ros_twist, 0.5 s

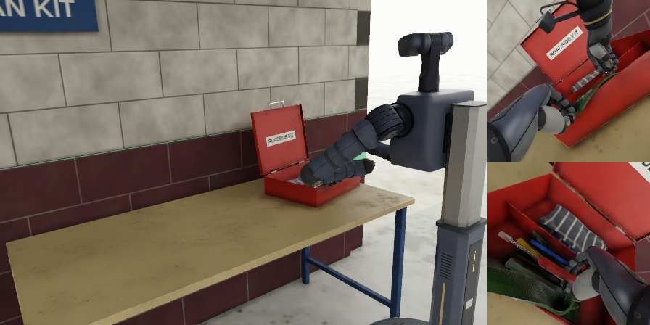R 598 -84 83, -19 5 -98, 94 28 -17, 16, tips 15 35 123, 21 67 126, 3 66 126, -12 58 122, -27 60 109. L 477 41 106, 48 5 -88, -87 -9 -48, 0, tips 16 -45 122, 20 -58 125, 4 -56 124, -13 -53 122, -28 -54 109. Base. Camera -775 1375 697, 80 -54 -25, -56 -82 -4

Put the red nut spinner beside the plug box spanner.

right_twist: {linear: {x: -0.015, y: -0.042, z: -0.033}, angular: {x: -0.07, y: 0.23, z: 0.04}}
right_gripper: {position: 0.001}
right_thumb: {thumb_x: 0.000, thumb_y: 0.000, thumb_z: 0.000}
right_index: {index_x: 0.000, index_y: 0.000, index_z: 0.000}
right_middle: {middle_x: 0.000, middle_y: 0.000, middle_z: 0.000}
right_ring: {ring_x: 0.000, ring_y: 0.000, ring_z: 0.000}
right_little: {little_x: 0.000, little_y: 0.000, little_z: 0.000}
left_twist: {linear: {x: 0.000, y: 0.000, z: 0.000}, angular: {x: 0.00, y: 0.00, z: 0.00}}
left_gripper: {position: 0.000}
left_thumb: {thumb_x: 0.000, thumb_y: 0.000, thumb_z: 0.000}
left_index: {index_x: 0.000, index_y: 0.000, index_z: 0.000}
left_middle: {middle_x: 0.000, middle_y: 0.000, middle_z: 0.000}
left_ring: {ring_x: 0.000, ring_y: 0.000, ring_z: 0.000}
left_little: {little_x: 0.000, little_y: 0.000, little_z: 0.000}
cmd_vel: {linear: {x: 0.000, y: 0.000}, angular: {z: 0.000}}
